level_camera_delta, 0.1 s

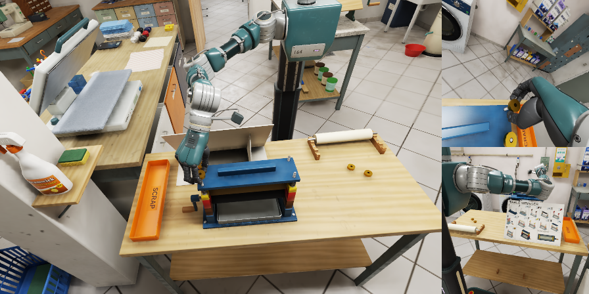R -111 519 408, -1 100 -3, -46 -3 -89, 24, tips 15 26 124, 23 65 126, 6 66 125, -10 41 60, -22 41 54. Base. Camera 1630, -7 71 70, 100 10 0

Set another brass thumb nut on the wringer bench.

R523473504500501501485t500505499i500497499m500498499r500500500l500500500 B500500500
